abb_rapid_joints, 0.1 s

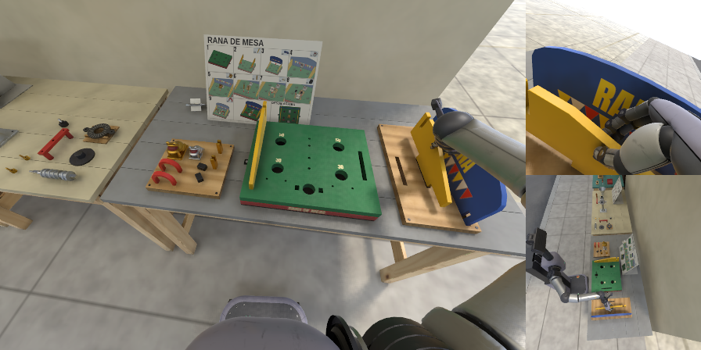R joints 117 64 45 74 -120 -63 127, 575 -519 61, 47 -5 -88, -10 -99 0, 7, tips 13 28 104, 20 48 105, 6 48 105, -9 34 50. Torso joints 715. Base. Camera 124 0 527, 58 2 -82, 3 -100 0
MoveAbsJ [116.7,63.6,45.4,74.0,-120.2,-63.0,127.0], vmax, fine, tool0;
g_MoveTo 7.4;
Set_thumb [12.7,28.4,104.2];
Set_index [20.0,48.2,104.9];
Set_middle [5.8,48.4,104.9];
Set_ring [-8.6,34.3,49.7];
Set_torso [715.1];
Set_base [0.0,0.0,0.0];

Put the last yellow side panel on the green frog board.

MoveAbsJ [121.8,62.5,46.1,79.7,-119.0,-70.6,128.2], vmax, fine, tool0;
g_MoveTo 0.0;
Set_thumb [13.7,40.8,100.1];
Set_index [18.7,41.9,102.4];
Set_middle [5.2,41.8,102.0];
Set_ring [-8.6,35.1,48.5];
Set_base [-0.1,0.0,0.0];
